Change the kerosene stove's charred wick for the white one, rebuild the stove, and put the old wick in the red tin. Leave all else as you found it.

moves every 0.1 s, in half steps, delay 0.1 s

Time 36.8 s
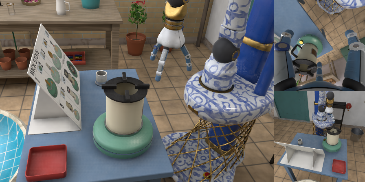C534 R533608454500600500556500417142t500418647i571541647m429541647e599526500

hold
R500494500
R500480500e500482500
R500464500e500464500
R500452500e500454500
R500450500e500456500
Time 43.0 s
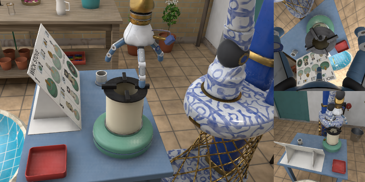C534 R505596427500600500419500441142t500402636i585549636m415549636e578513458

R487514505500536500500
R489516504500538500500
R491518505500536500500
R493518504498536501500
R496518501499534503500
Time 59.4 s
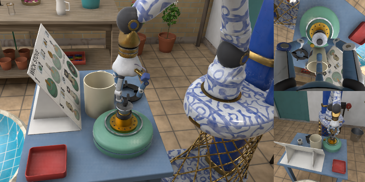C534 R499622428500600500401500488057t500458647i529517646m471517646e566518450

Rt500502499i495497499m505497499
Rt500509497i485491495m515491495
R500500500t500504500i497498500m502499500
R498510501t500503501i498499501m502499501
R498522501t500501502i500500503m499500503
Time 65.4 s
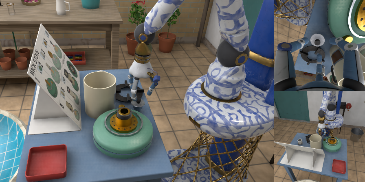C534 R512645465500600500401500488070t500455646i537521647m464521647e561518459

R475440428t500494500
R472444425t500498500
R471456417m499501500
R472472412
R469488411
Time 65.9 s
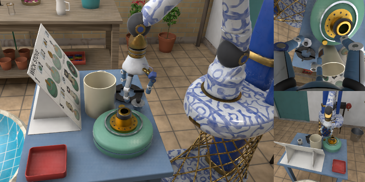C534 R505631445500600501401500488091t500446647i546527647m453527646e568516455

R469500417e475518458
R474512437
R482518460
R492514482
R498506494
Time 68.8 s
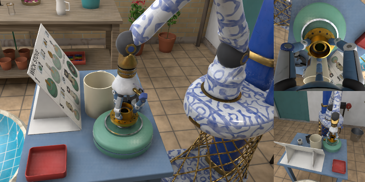C534 R498638429500600500401500488053t500466646i531518646m470517646e559522444

R508442529
R511456557
R518468583
R521474597
R519482604
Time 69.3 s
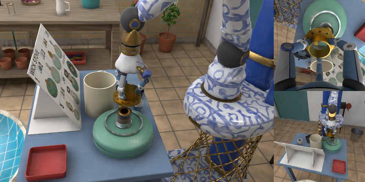C534 R501624440499600500401499488053t500466646i531518646m470517646e568516453

R516486607
R509494607
R502498609
R492504611
R487508608
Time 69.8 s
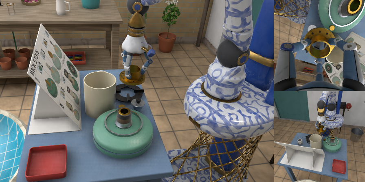C534 R504621468500600500401500488053t500465646i531518646m470517646e573514462

R481514606
R479518605
R476524603
R476528603
R477536599
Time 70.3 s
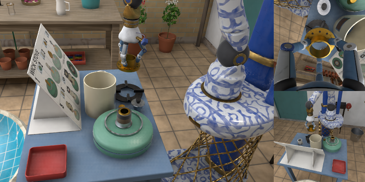C534 R500625496500600500401500488053t500465646i531518646m471517646e561518466

R478544596
R479552594
R483560586
R489572578
R492580568t500514496i483487493m516492495
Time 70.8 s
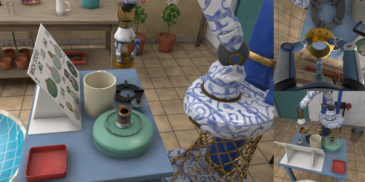C534 R495638522501600499401501488053t500465646i531518646m471517646e544528477

R497586554
R502586537
R502572518
R500554506
R500536500
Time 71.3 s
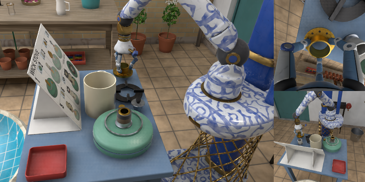C534 R494659534501600499401501488053t500465646i532517646m471517646e534541489

R500520500
R499508498
R499502498
hold
hold
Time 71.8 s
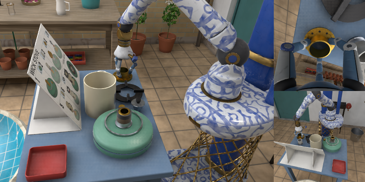C534 R494665535500600500401500488054t500465646i532517646m471517646e532544490

Rt500507498i491494497m508495498
R499498498t500499500i499500500m501500500
Ri501500500m499500500
R500498500t500499500i501501500m499501500
Rt500499500i501501500m498501500
R500492500t500498500i502501500m498501500
R500474500t500491500i507504500m492504500
R501454497t500489500i509506500m490506500
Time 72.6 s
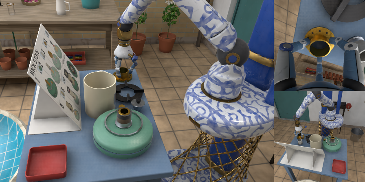C534 R494663534500600500401500488060t500462646i535519647m468519646e532543490

R505446484i507505500e518468473
R507450466m494503500
R510458437
R517466414
R519470402
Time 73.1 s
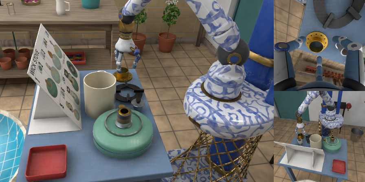C534 R496651525500600500401500488081t500452646i542524647m458524646e538535482

R521470400
R520470398
R520470398
R520470398
R518470399
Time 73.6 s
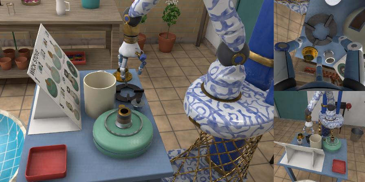C534 R501643498499600501401500488081t500452646i542524647m458524646e550524468

R515470397
R514472398
R510474399
R507474396
R502478396
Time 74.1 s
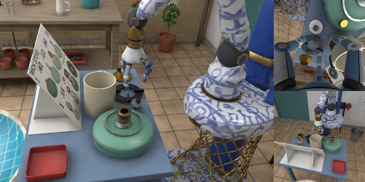C534 R505635471500600501401500488081t500452646i542524647m458524646e563517459

R498480395
R491484395
R488488396
R481494396
R477498402
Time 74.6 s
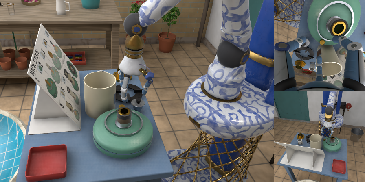C534 R503631443500600501401500488081t500452646i542524647m458524646e567517452

R478508425
R484516453
R490512478
hold
R500500500
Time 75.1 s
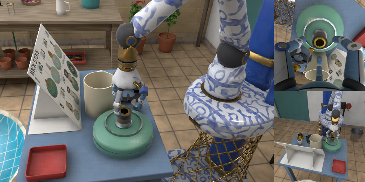C534 R498633428500600501401500488081t500452646i542524647m458524646e562521444

hold
R500502500t500503500i497499500m503499500
R501514502t500509500i493496500m508496500
R499528503t500512500i489494500m511494500e488510485
R499540503t500512500i490494500m510494500
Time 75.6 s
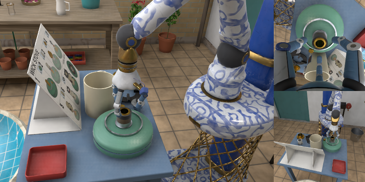C534 R499635429500600500401500488072t500457646i539522647m462522646e561521443

R500542500t500511500i490494500m510494500
R500532500t500511500i489494500m510494500
R500520500t500511500i489494500m510494500
Rt500502499i497498498m502499499
Rt500507497i490494495m509495496
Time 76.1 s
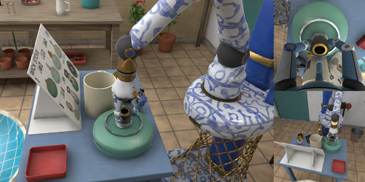C534 R498643429500600500401500488047t500469647i528517648m473516647e557524440

Rt500513494i482489491m516490492
Rt500515495i481488492m517490493
Rt500514495
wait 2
R500490500
R500476500
R501454502
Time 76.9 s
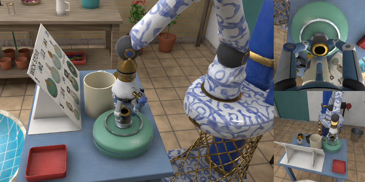C534 R498643429500600500401500488046t500470646i528516646m474515645e557524440

R501438502
R500430500
R497434499
R481454488
R459476474
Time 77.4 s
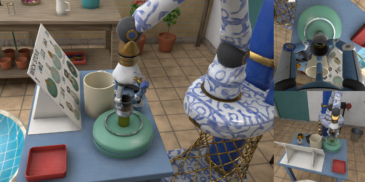C534 R498628429500600500401500488046t500470646i528516646m474515645e565519445

R437496458
R423506448
R417516442
R417526438
R424542439
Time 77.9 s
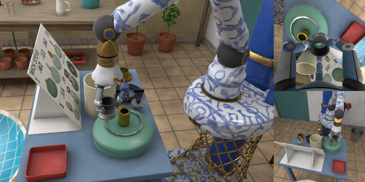C534 R482626418501600501401501488046t500470646i528516646m474515645e553528437

R435558440
R453574444
R470586449
R488590458
R499590466i483487493
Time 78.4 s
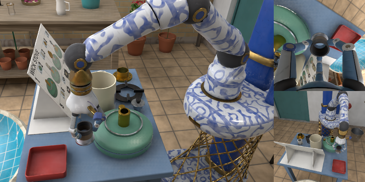C534 R467642403501600501401501488046t500470646i528516646m474515645e538547426

R504574482
R504556492
R502536499
R501522502
R500510500
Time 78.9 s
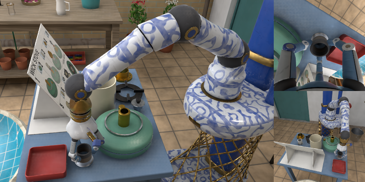C534 R467660398500600500401500488046t500470646i528516646m474515645e534556422

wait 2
R500502500t500507498i491494497m508495498
R500500500t500501500i500500501m501500500
Rt500499500i501500500m499500500
R502500499t500499500i501501500m499501500
R502498499t500498500i502501500m499501500
R500494500t500498500i502501500m498501500
R500474500t500491500i508504500m492505500
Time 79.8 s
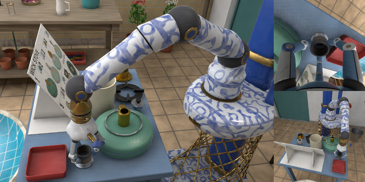C534 R467661398500600500401500488050t500467646i530517646m472517646e534556422

R499450503t500486500i512507500m487507500
R491436516t500487500m488507500
R482436534
R480438560
R485440579i501501500e508464535
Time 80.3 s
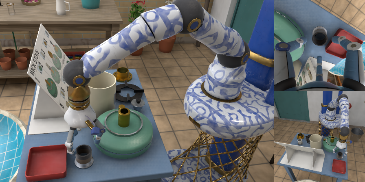C534 R465649402500600500401500488078t500453646i542523647m460524646e535550426

R490444592t500499500
R493448596
R494450599
R495454597
R494460599
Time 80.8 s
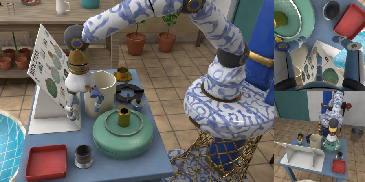C534 R463635423500600500401500488081t500451646i542524647m458524646e538540437

R491464603
R490470605
R490474605
R490482605
R490490607
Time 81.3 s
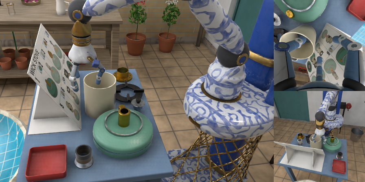C534 R460625452500600500401500488081t500451646i542524647m458524646e538535449

R491498609
R495504608
R499514606
R502524605
R507534601
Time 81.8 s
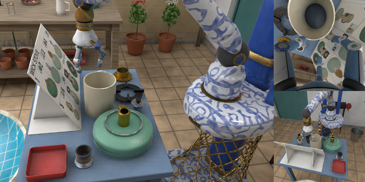C534 R459625481500600500401500488081t500451646i542524647m458524646e534537462

R513542599
R519550593
R525558585
R530566576
R534568567
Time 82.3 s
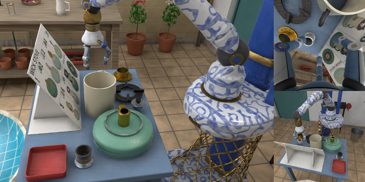C534 R463637506500600499401500488081t500451646i542524647m458524646e530541473

R529560547
R521544529
R510524511
hold
R500500500
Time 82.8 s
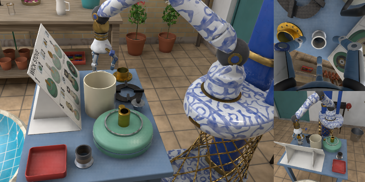C534 R469651517500600500401500488081t500451646i542524647m458524646e528545480

hold
R500502500t500503500i497499500m502498500
R499514503t500508500i493496500m507495500
R498528505t500512500i490494500m510494500
R500540506t500512500i490494500m510494500
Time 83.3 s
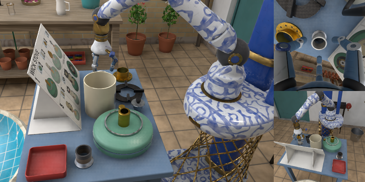C534 R469653518500600500401500488072t500456646i539522647m462522646e528546480

R501542504t500512500i490494500m510494500
R500534500t500512500i489494500m510495500
R500520500t500511500i489494500m510495500
R500510500t500502499i497498499m502499500
Rt500507497i490494496m508495497
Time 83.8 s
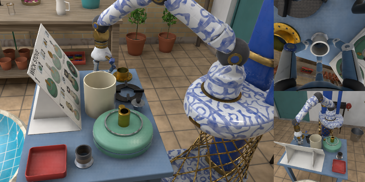C534 R469660518500600500401500488047t500469647i528517648m473516647e525550482

Rt500513495i482489492m515491493
Rt500515494i480488491m517490492
Ri481489492
hold
Rm515491493
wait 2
R500490500
R504474499e506484487
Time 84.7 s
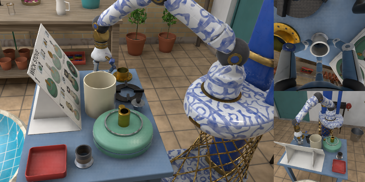C534 R469661518500600500401500488045t500469646i528516646m474515645e525550482

R521452495
R540436486i483487492
R561428475
R572430463
R574434445
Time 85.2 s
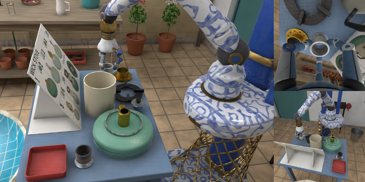C534 R479646515499600500401499488045t500469646i528516646m474515645e533539477

R570444432
R563454419
R558462410
R551470402
R545474398
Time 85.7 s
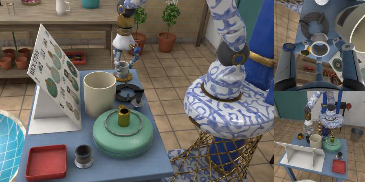C534 R495634494499600501401499488045t500469646i528516646m474515645e553522467

R538476396
R533476393
R524476390
R517478390
R508480389
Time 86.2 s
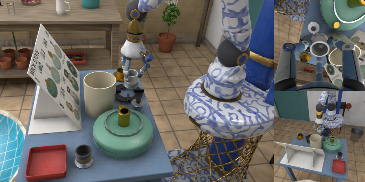C534 R504627466499600501401499488045t500469646i528516646m474515645e568515461

R500480390
R489480388
R482484392
R475492403
R473502421
